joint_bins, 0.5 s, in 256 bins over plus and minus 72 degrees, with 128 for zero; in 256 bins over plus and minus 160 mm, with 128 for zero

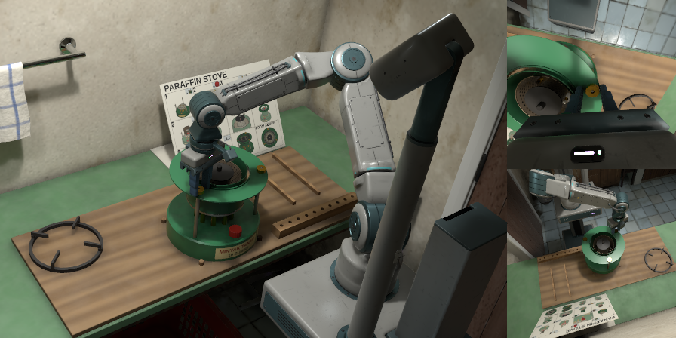R joints 27 51 83 112 -54 70 -120, 449 223 243, 0 1 -100, -28 96 1, 32. Torso joints 575. Base. Camera -630 977 1253, 62 -53 -58, -58 -81 12

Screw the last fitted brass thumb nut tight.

129 142 140 128 116 141 51 75 127 128 128 128
